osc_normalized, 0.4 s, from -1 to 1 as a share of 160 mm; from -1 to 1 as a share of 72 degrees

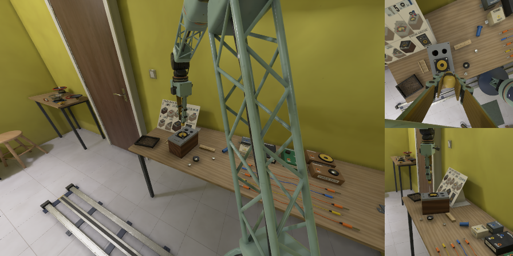R 791 -71 317, 0 0 -100, -98 -18 0, 31. Base. Head -24 32. Camera 62 174 722, 77 -34 -54, -40 -92 0

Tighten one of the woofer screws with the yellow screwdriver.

[0.010, -0.002, 0.000, 0.001, 0.000, 0.486, 0.75, 0.000, 0.000, 0.000, 0.000, 0.000]
